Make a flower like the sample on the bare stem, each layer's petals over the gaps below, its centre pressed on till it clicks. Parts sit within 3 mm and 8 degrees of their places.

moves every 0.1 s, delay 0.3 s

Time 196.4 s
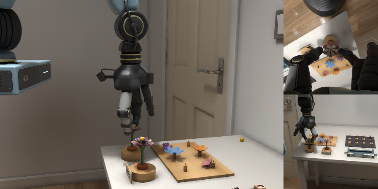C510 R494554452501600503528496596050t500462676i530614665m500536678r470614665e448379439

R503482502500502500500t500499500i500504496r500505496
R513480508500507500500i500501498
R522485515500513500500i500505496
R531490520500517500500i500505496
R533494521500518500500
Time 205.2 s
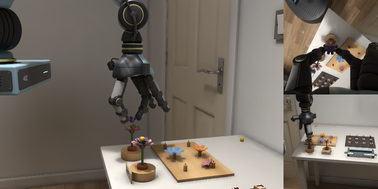C510 R494548452499600500573501569031t500471676i530618663m500526678r470616664e444375449

R499506499
R500505500
Ri500505496m500501501r500505496
hold
Rr500505495
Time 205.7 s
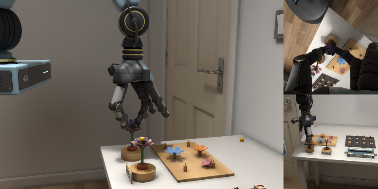C510 R494552452499600499573501569029t500472676i530618663m500524677r470616664e448377450

Ri500505496r500505496
Rr500505496
Rr500505496
Rr500504496
Rt500499500m500501500
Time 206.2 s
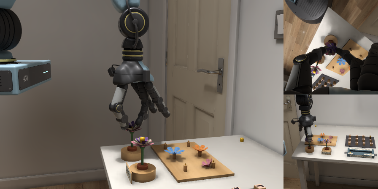C510 R494552453499600499573501569030t500472676i530624658m500526678r470621661e448377450

Rt500495500m500505500r500502498
Rt500493500m500507500r500504496
hold
hold
Rr500503497
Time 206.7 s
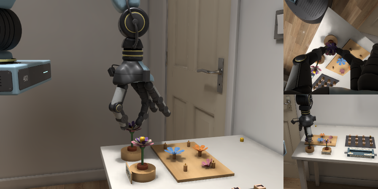C510 R494552453499600499573501569038t500469676i530625657m500529678r470622660e448377450

hold
R500499500
R500498500
Rr500503497
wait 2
R500498500500497500500r500503497
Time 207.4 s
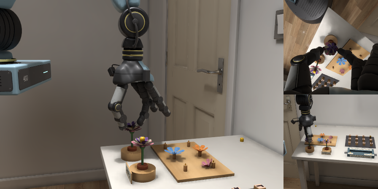C510 R494552453499600499573501569044t500465676i530625657m500533678r470621660e448377450

R499495501499495500500
R498494502499493500500r500503497
R498495503499493499500r500503497
R499497502499491499500r500506495
R499499501498488499500
R500500501497484500500r500508493
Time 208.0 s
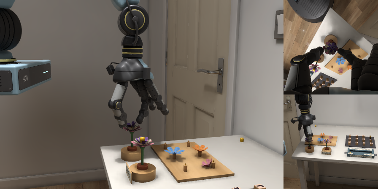C510 R494550453499600498567502574044t500465676i530625657m500533678r470618663e446376451

R499500501497482500500r500503497
R499499501497481499500
R499499501497481499500
R499499501497480499500
R499500501497480499500
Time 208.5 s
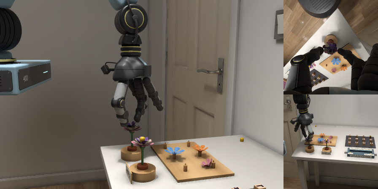C510 R493550454501600494547505588044t500465676i530625657m500533678r470624657e445375453

R499500501497480499500
R499500502497481499500
R499500502497481499500
R498500501496481499500
R498501501496480499500
